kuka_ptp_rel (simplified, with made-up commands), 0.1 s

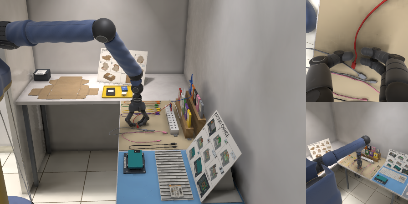R joints 57 110 -107 94 -41 7 141, 182 -941 2, 0 0 -100, 41 -91 0, 16, tips 0 -20 158, 15 19 160, -15 19 160. Torso joints 849. Base. Camera -1654 -1013 1012, 91 -1 -42, 0 -100 3

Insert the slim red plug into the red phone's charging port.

PTP_REL {A1 -0.03, A2 0.12, A3 -0.01, A4 0.15, A5 0.04, A6 -0.05, A7 0.00}
GRIP(18.2)
